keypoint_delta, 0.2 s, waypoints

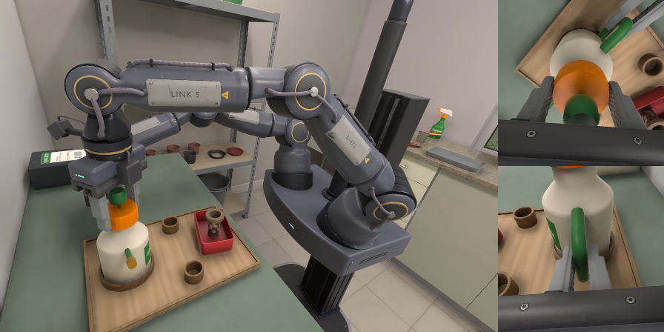R -243 393 413, 51 37 -77, -83 0 -55, 13. L -201 305 348, 0 100 0, 30 0 95, 58. Base. Camera 471, 6 46 89, 99 -13 0

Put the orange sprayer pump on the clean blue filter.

R500500500495501497505501504 L499503500498499492504499507 B500500500
